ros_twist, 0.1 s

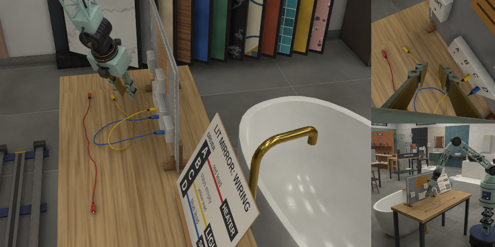R 697 -611 911, 32 -26 -91, -63 -78 1, 36. Camera -876 -523 1951, 78 -16 -61, -19 -98 1

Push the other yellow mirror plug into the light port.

twist: {linear: {x: 0.052, y: 0.022, z: -0.020}, angular: {x: 0.05, y: -0.11, z: 0.68}}
gripper: {position: 0.036}
